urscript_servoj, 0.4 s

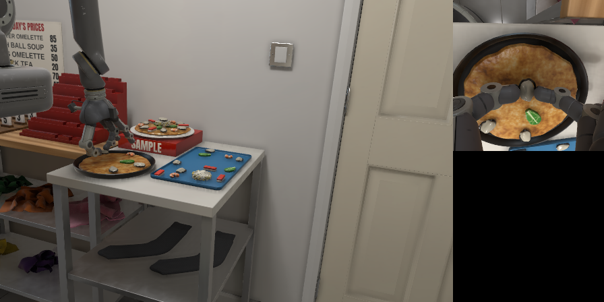R joints -11 41 2 128 -42 5 50, 484 86 42, 14 0 -99, 99 3 14, 18, tips 0 -24 158, 30 114 166, 0 18 160, -30 113 166. Torso joints 861. Base. Camera -378 -673 379, 90 35 -27, 38 -92 6
servoj([-0.1835, 0.7099, 0.0359, 2.2407, -0.7393, 0.0884, 0.8671])
rq_move(225)
set_thumb([0.000, -0.024, 0.158])
set_index([0.030, 0.114, 0.166])
set_middle([0.000, 0.018, 0.160])
set_ring([-0.030, 0.113, 0.166])
set_torso([0.861])
set_base([0.000, 0.000, 0.0000])

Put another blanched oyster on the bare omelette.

servoj([-0.3092, 0.7571, -0.0248, 2.2321, -0.7185, 0.0163, 0.9037])
rq_move(249)
set_thumb([0.000, -0.023, 0.157])
set_index([0.030, 0.114, 0.165])
set_middle([0.000, 0.015, 0.159])
set_base([0.000, 0.000, -0.0005])
